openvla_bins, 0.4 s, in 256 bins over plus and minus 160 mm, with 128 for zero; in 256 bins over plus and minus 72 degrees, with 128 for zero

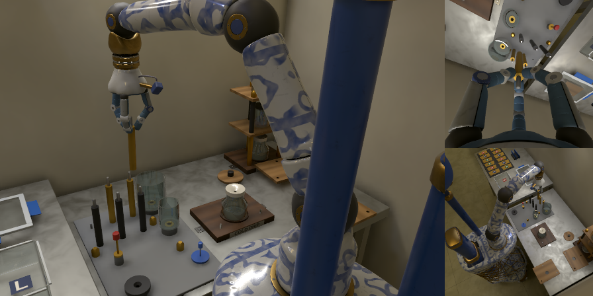R -227 -54 938, -4 90 44, -88 18 -45, 12, tips 0 -15 145, 12 7 144, -12 7 144. Base. Camera 676, 3 -90 -43

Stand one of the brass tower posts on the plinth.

201 122 138 129 110 119 0 128 128 128 128 128 128 128 128 128 128 128 128
